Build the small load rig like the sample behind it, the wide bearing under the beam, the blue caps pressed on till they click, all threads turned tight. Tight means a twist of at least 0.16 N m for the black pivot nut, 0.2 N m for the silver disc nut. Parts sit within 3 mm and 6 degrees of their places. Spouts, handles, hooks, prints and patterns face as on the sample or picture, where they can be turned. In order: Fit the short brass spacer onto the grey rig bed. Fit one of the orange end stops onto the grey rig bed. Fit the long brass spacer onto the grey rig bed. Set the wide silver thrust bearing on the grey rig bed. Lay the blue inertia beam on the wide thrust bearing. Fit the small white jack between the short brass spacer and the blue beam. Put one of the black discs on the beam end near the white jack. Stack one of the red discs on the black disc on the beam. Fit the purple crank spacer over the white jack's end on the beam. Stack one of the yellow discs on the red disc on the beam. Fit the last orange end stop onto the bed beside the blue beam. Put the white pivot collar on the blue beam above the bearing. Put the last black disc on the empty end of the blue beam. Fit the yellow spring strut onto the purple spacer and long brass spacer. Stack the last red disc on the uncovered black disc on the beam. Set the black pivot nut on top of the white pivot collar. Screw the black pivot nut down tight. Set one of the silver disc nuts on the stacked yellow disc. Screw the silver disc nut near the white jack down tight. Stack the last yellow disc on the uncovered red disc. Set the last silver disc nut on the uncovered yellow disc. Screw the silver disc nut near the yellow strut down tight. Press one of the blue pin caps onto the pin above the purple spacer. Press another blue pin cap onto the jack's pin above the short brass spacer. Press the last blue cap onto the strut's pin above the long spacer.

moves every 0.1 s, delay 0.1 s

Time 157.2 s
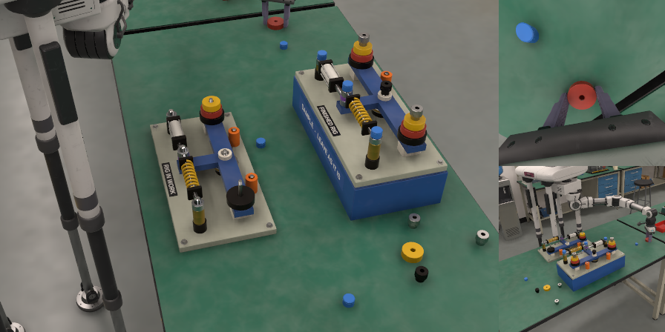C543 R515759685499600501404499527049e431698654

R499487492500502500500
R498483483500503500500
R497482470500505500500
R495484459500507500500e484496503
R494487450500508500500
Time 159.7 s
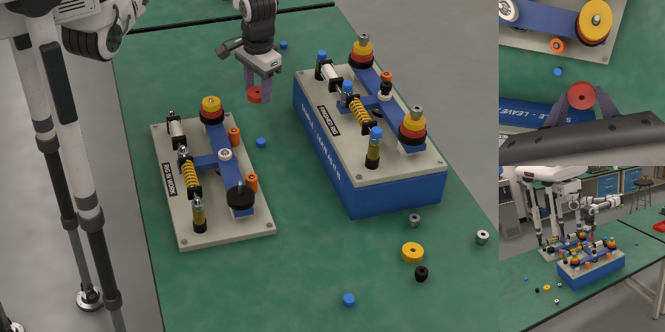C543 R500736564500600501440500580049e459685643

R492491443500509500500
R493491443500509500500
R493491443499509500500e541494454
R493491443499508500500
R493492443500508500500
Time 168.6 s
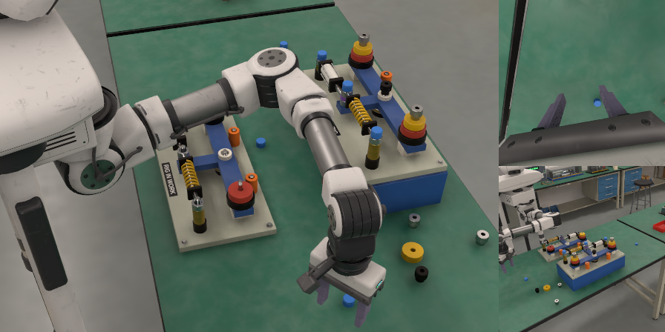C543 R533737417500600500422500562062e508679502

hold
R501497500500499500500
R502494502500498500500
R506493505500494500500
R511494509500490500500
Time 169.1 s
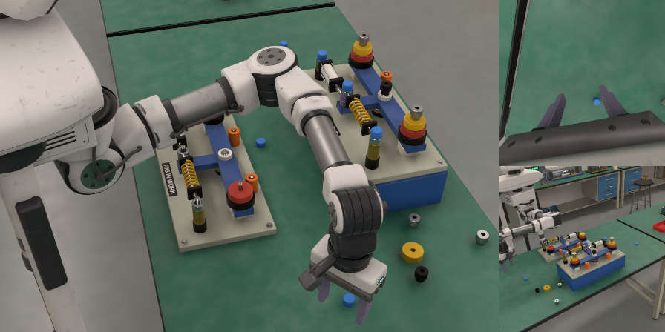C543 R534735417500600500421500561062e507678503

R518498514500486500500
R523502518500483500484
R525506521500481500500
R526508521500480500500
R527508521501479500500
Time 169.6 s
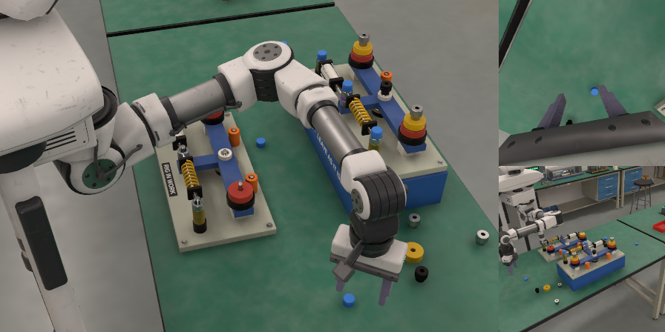C543 R544736425500600500407500537062e506678506

R527508521501479500500
R526509522500480500500
R526509522500480499500
R527509521500480499500
R527508521500480499500
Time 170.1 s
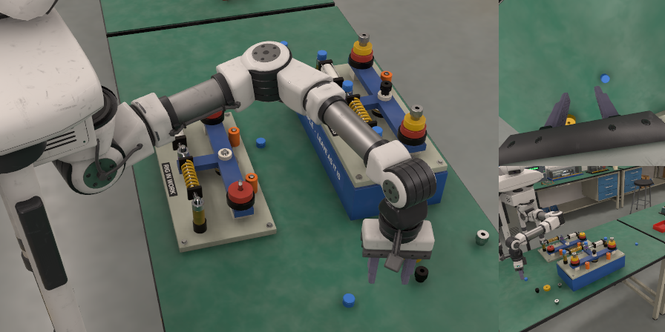C543 R557740436500600501400500501046e505680508

R526509521500480500500
R526508521500480500500
R526510520500481500500
R525511520500481500500
R520512516500484500500
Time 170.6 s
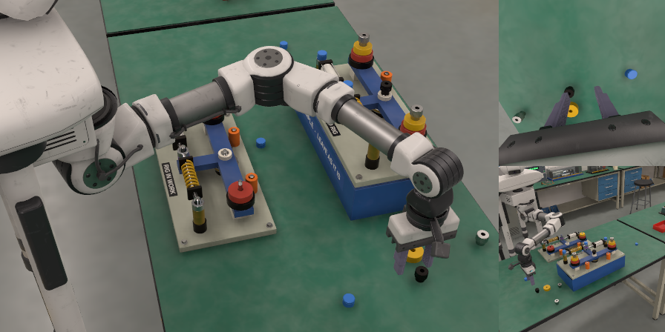C543 R571745447500600501406500467046e505682508

R515512512500487499500
R509511507501492499500
R505509504501496499500
R502505501500498500500
hold
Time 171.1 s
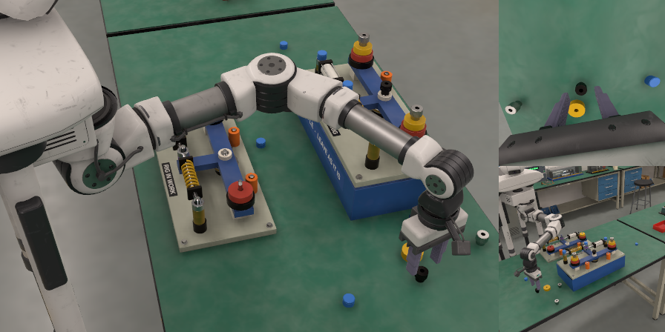C543 R576750451500600501412501452046e506685507

R500500500500500500500
hold
hold
R500502500
R500505500
R500510500
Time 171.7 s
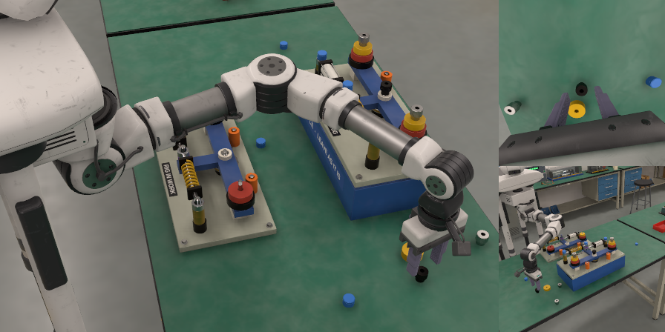C543 R576751451500600501413501451046e506685507

R500513500500500500489
R501514501
R501513501500500500478
R500509500
R500506499
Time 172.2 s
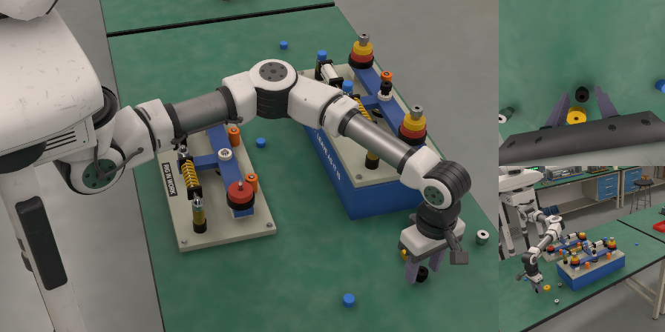C543 R577757452500600501413500451044e507688507

R500503500
hold
hold
R500500500500500500476
hold
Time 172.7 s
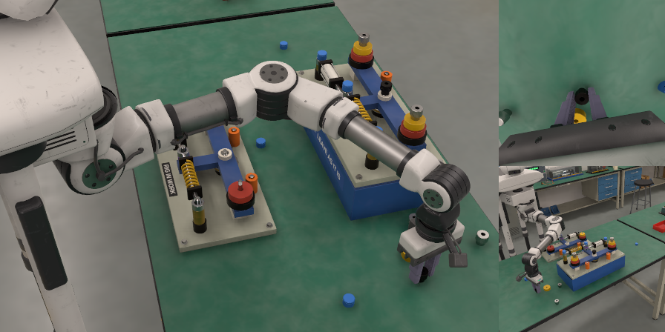C543 R576758452500600501413500451023e507689507

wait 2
R500496500
R498492500500498500500
R493485502500494500500
R486479505500489500500
R477473509500481500500
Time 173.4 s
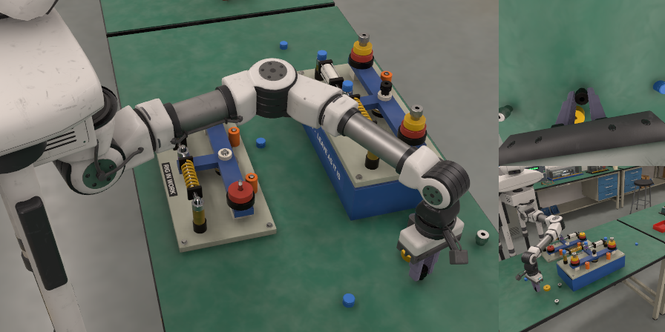C543 R575755452500600501414501448022e506687508

R467472511500474500500
R460472514500469500500
R456473516500467500500e472481533
R455476519499466501500
R455478522499465501500
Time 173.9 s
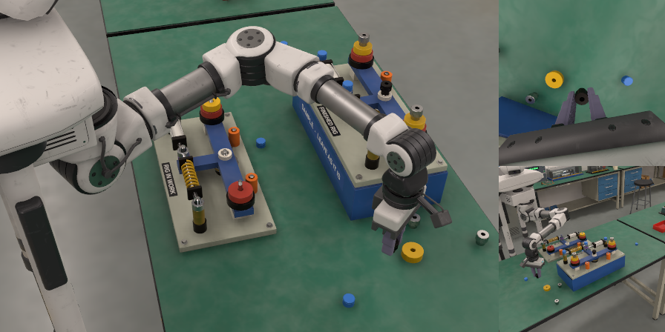C543 R559742458501600501445502416022e496678521

R455480524500465501500
R455481525500465501500
R455483526500465501500
R455484528500465501500
R456486529500465501500
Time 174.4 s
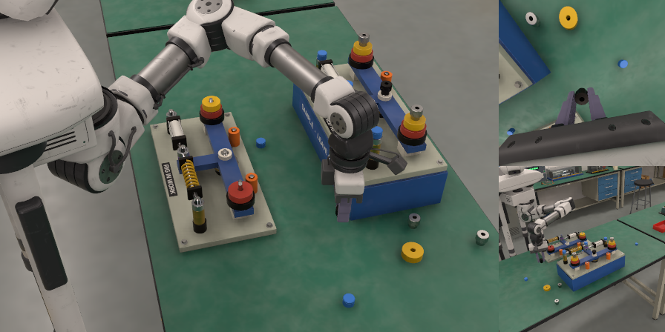C543 R536732470500600501503501400022e477668537

R457488531500465501500e449488522
R458492533500465501500e449504524
R459495536500465500500e445509523
R461498538500465500500e441504518
R462499539500466500500
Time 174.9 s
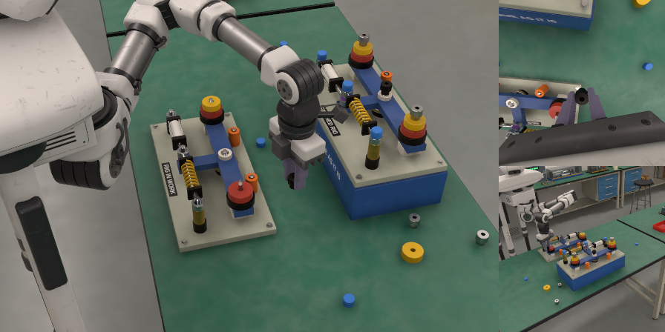C543 R515726485500600500560500420022e451665548

R463501539500466501500
R464503540500466501500
R465506541500465501500
R467508542500466500500
R470512542500467500500e446503492
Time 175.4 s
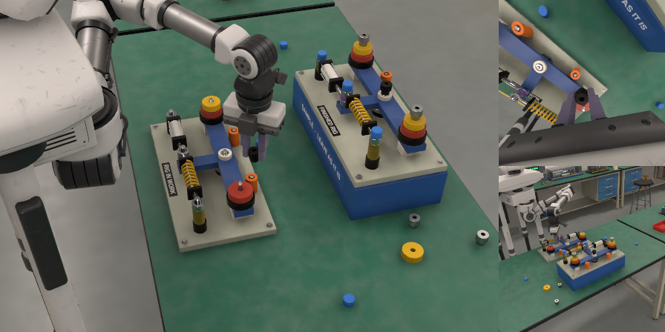C543 R496727505500600500595500469022e419663551

R473514540500468500500e454506491
R478516534500473501500e465505492
R483515526501479501500e476505494
R490513515501487500500e487503496
R496509507501493500500e494503499
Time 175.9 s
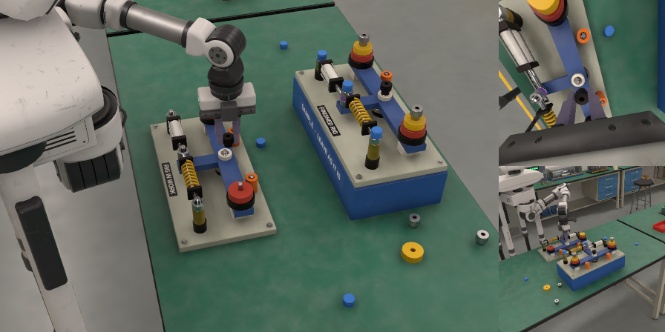C543 R483734524499600500598501519022e397666548

R499505502e499501500
hold
hold
hold
R500501500
R500503500
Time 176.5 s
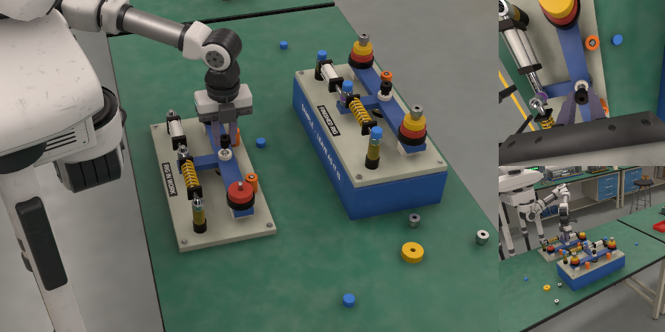C543 R482737525499600501597500525022e396666547

R500506500
R500507500
R500506501
R500504500
R501502500
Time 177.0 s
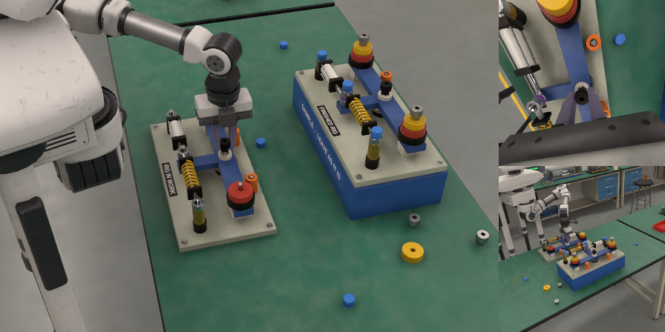C543 R482740526499600501597501525022e396667548

R501501500
hold
hold
R501501500500522499500
R501501500499544499500
R501501500499557500500
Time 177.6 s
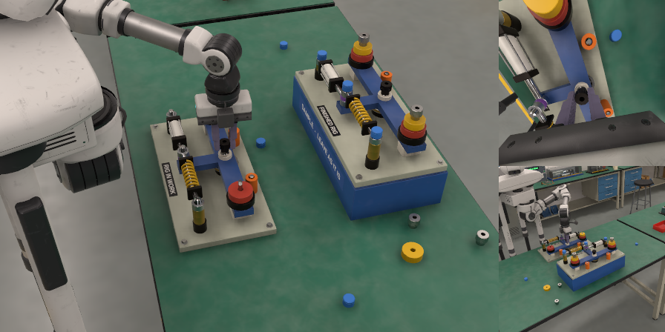C543 R482740525499600501600501506022e396668548

R501501500500558500500
R501501499500558500500
R500501499500557500500
R500501499500558500500
R500501499500558500500
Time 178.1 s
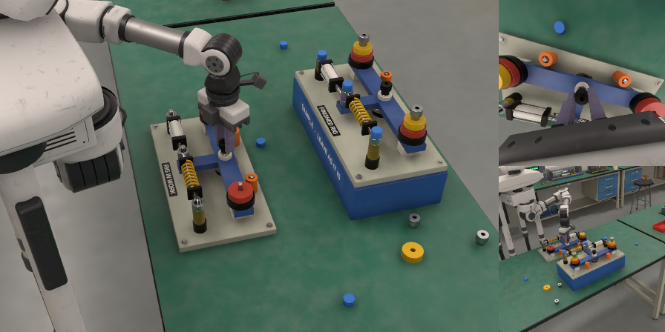C543 R482740525499600501560501420022e396675550

R500501499499558500500
R500501499499558500500
R500501500500558500500
R499501500500558500500
R499501500500558500500
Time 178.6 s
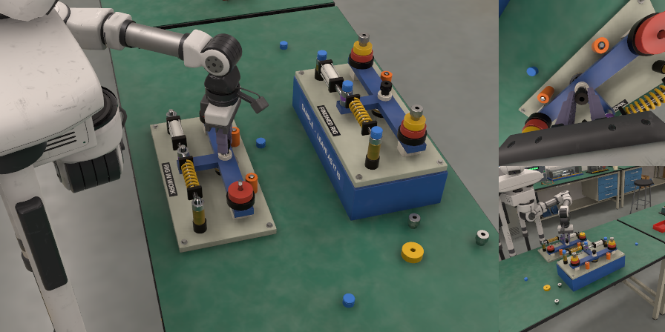C543 R482740525500600501465501406022e396681551

R499501500500558500500
R499501500500557500500
R499501500500557500500e501513501
R499501500500558500500
R499501501500558500500
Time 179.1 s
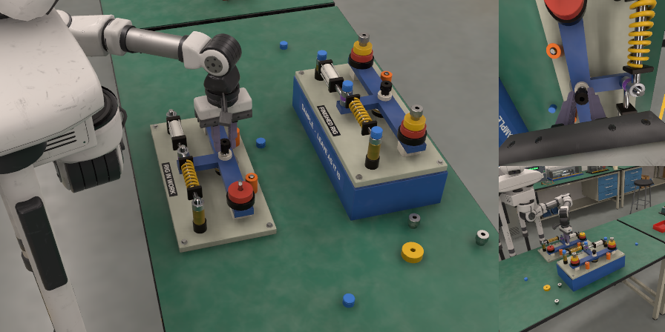C543 R482740525500600501402500478022e396686551

R499501501500557501500
R499501501500557501500
R499501501500558500500
R499501501500558500500
R500501501500557500500
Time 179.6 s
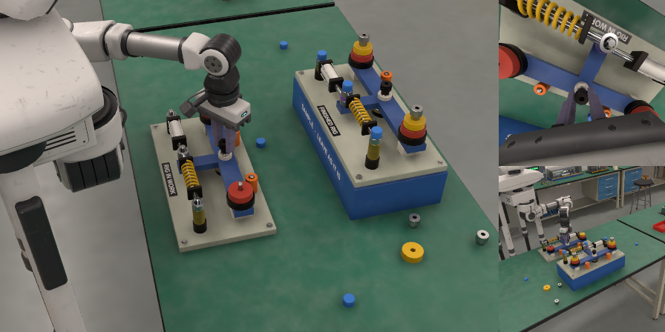C543 R482740525500600500429500571022e396691552

R500502501500553500511
R500501501500535500500
R500501501500512500500
R500501500500481500500e500502500
R500501500500457500500
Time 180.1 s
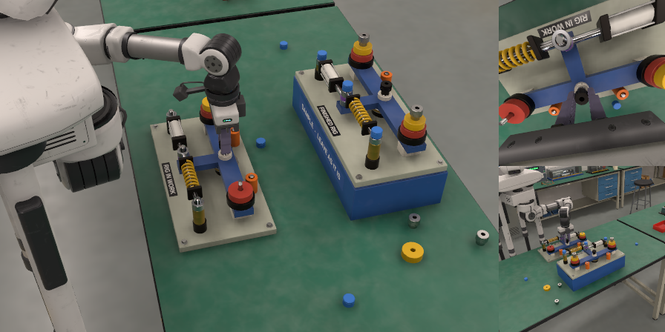C543 R482740525500600500479500598030e397694552

R500500500500444500500
R500500500500442501500
R500500500500442500500
R500500500500442500500
R500500500500441500500e500493499
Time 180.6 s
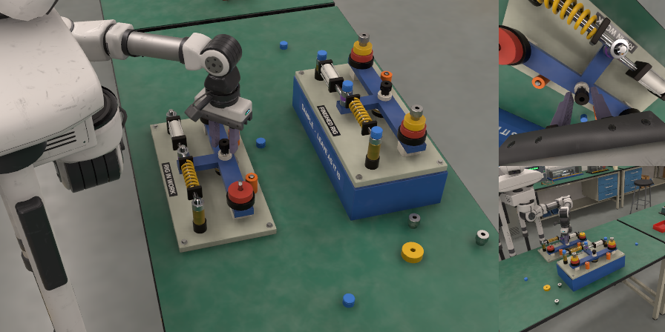C543 R482741525500600500408500539033e397690552

R500500500500441500500
R500500500500442500500
R500500500500442500500
R500500500500442500500e499494500
R500500500500442500500
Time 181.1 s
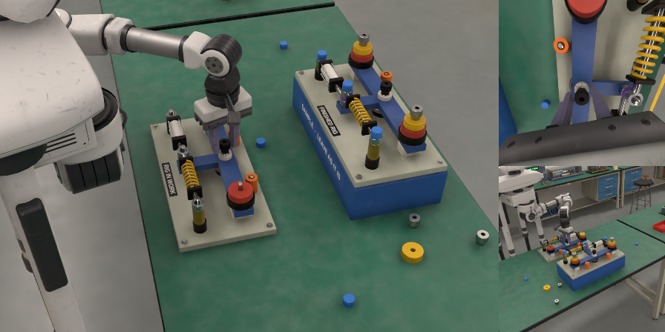C543 R482741525500600500418500442033e396686551

R500500500500442500500
R500501500500441500500
R500500500500441500500
R500500500500442500500
R500500500500442500500
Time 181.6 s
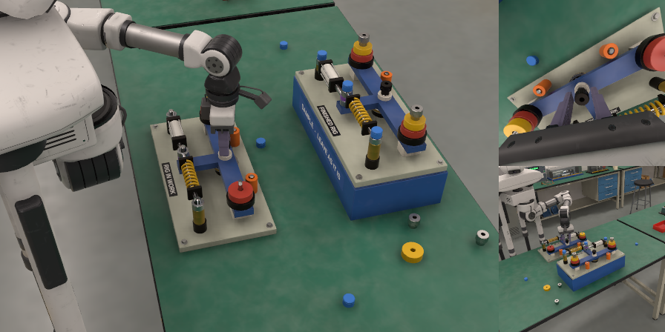C543 R482741525499600500507500400033e396681551

R500500500500442500500
R500500500500442500500
R500500500500442500500e500489497
R500499500500442500500
R500499500500442500500
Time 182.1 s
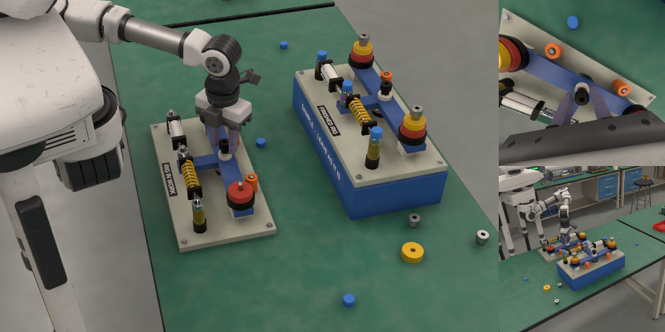C543 R482741525500600500588500453033e396674549

R500499500500442500500e501485496
R500501500500441500500
R500501500500441500500e502486496
R500500500500445501467
R500499499500464500500
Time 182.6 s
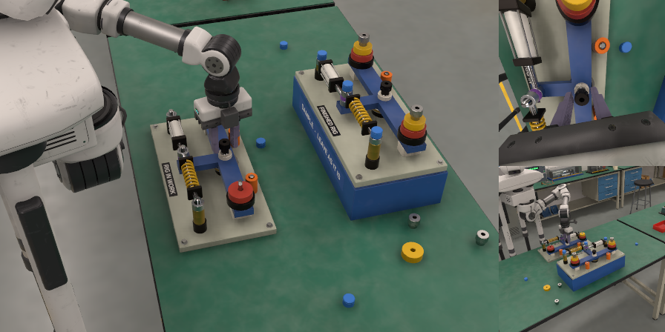C543 R482741525500600500586500550033e396667547

R500500500500485500500
hold
hold
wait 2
R500500500500522500500
R500500500500545500500
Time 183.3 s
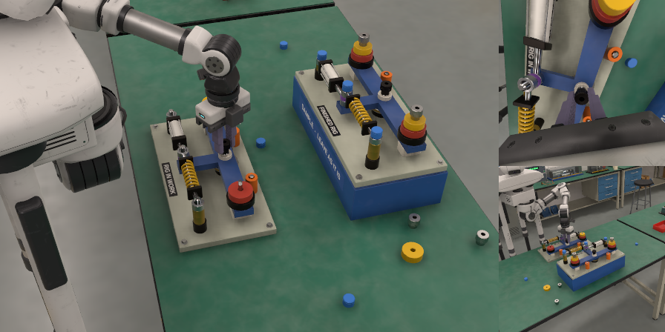C543 R482740525500600500573500568023e396664547

R500500500500557500500e499518505
R500500500500557500500
R500500500500557500500
R500500501500558500500
R500500501500558500500
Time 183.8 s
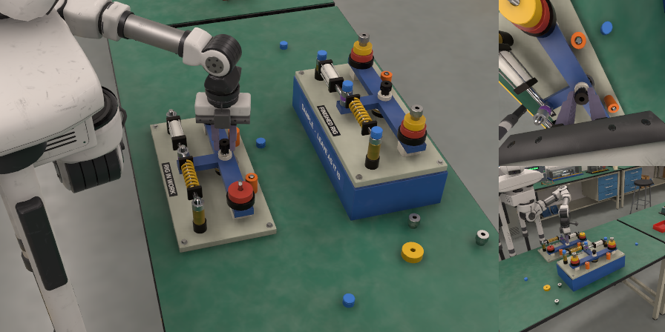C543 R482741525500600500599500486023e396672549

R500500501500557500500
R500500500500557500500
R500500500500558500500
R500500500500558500500
R500500500500558500500
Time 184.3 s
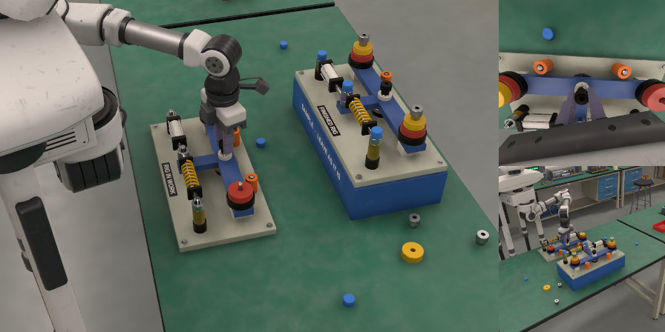C543 R482741525499600500541500409023e396678550

R500500500500558500500
R500500500500558500500
R500500500500557500500
R500500500500557500500e501514502
R500500500500557500500
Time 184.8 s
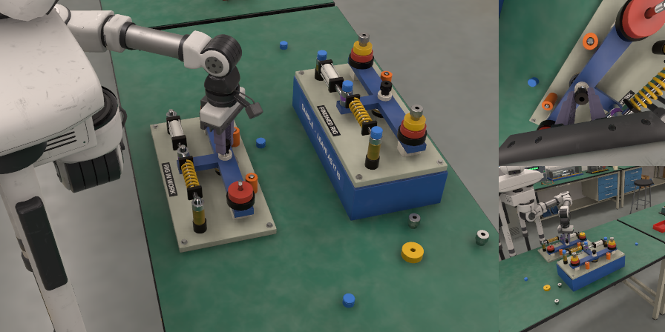C543 R482741525500600500445500416023e396683551

R500500500500558500500
R500500500500558500500
R500500500500558500500
R500500500500558500500
R500500500500558500500
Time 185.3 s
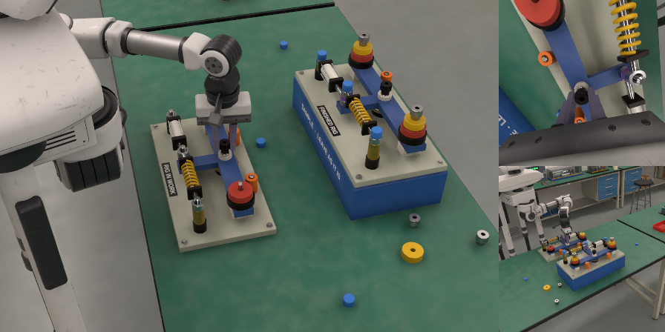C543 R482741525500600501400500501023e396689552

R500500500500557500500
R500500500500557500500
R499500500500558500500
R499500500500554500510
R499500500500536500500e501508500
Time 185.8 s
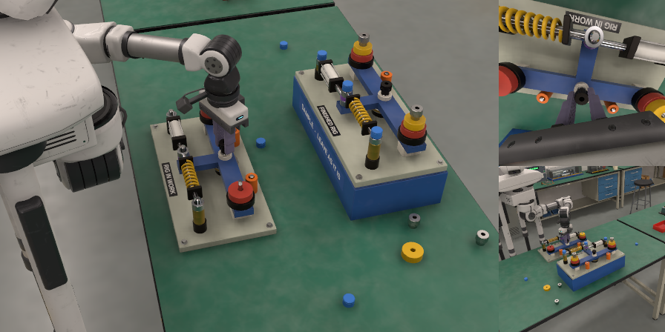C543 R482741525500600500447500585023e397692552

R499500500500512500500
R499500500500481501500
R500500500500457500500
R501500500500445500500
R500500500500443500500
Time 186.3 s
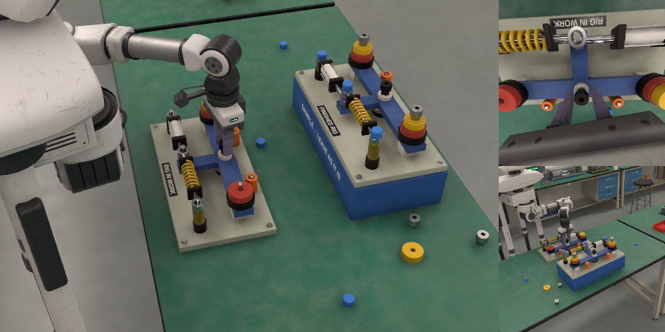C543 R482741525500600500450499587033e397693552

R500500500500443500500e499496500
R500500500500443500500
R500500500500443500500
R500501500500443500500
R500500500500443500500
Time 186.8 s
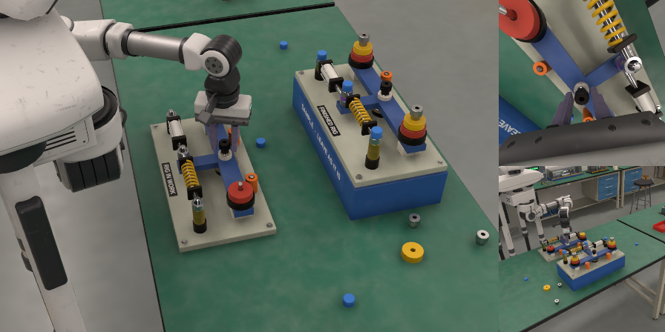C543 R482741525499600500400499506033e397689552

R500500500500443500500
R500500500500443500500
R500500500500443500500
R500500500500443500500e499493499
R500500500500443500500
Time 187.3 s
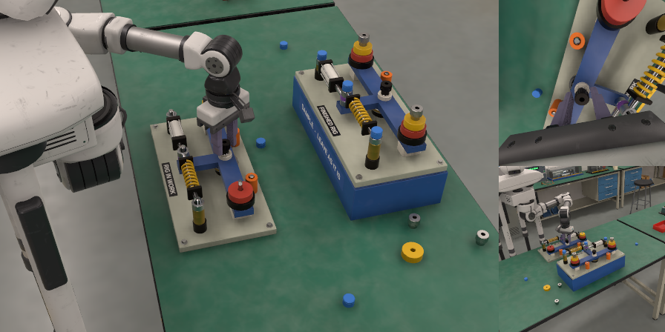C543 R482741525499600500441500419033e396684551

R500500500500443500500
R500499500501443500500
R500500500501443500500
R500500500500443500500e500490498
R500500500500442499500
